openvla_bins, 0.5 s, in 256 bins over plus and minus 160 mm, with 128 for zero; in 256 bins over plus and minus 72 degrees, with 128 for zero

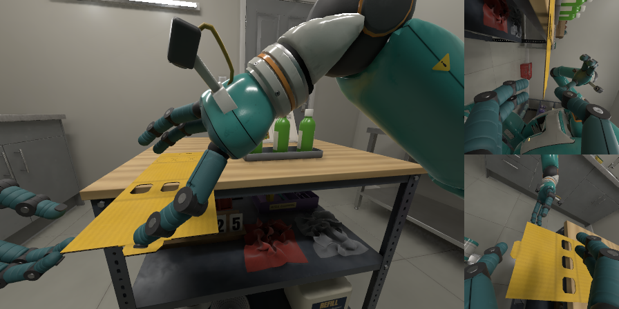R -90 24 178, -81 55 21, -29 -68 67, 109, tips 0 -64 146, 12 62 147, -12 62 147. L -220 95 189, 98 10 19, 14 -96 -24, 41, tips 0 29 146, 12 -29 147, -12 -28 147. Base. Head -2 15. Camera 922, 0 -97 -26

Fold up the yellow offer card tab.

128 153 134 128 126 127 222 128 128 128 128 128 128 128 128 128 190 126 137 128 126 128 47 128 122 128 128 133 128 128 133 128 128 128 128 128 128
